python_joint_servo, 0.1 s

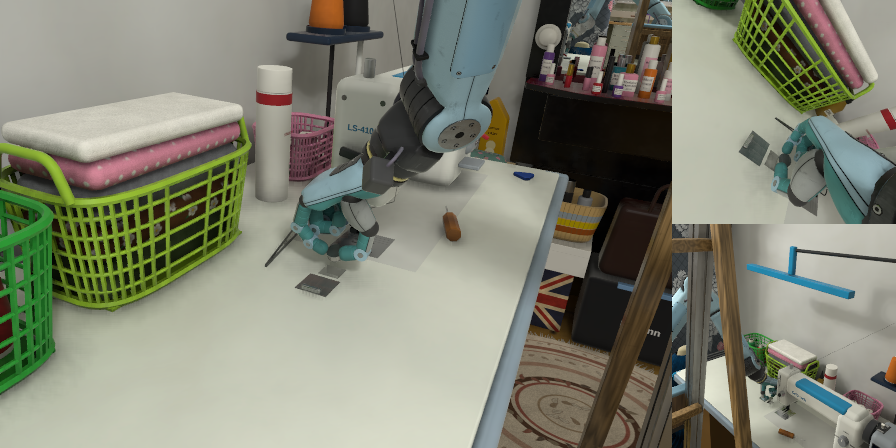R joints 68 46 -47 125 -49 -34 47, 100 -601 22, -18 0 -98, 0 -100 0, 7, tips 18 30 107, 18 60 109, 6 43 67, -10 41 60, -21 41 54. Torso joints 541. Camera 661 -359 324, -85 -36 -39, -42 90 7
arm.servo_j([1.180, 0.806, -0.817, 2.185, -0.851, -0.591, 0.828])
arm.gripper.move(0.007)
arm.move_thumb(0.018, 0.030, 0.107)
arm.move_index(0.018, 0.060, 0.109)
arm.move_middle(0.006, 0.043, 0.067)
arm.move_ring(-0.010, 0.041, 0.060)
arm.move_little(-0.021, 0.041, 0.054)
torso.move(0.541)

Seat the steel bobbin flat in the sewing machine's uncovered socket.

arm.servo_j([1.182, 0.845, -0.812, 2.181, -0.813, -0.617, 0.813])
arm.gripper.move(0.000)
arm.move_thumb(0.017, 0.032, 0.105)
arm.move_index(0.018, 0.056, 0.107)
arm.move_ring(-0.010, 0.040, 0.060)
arm.move_little(-0.020, 0.040, 0.055)
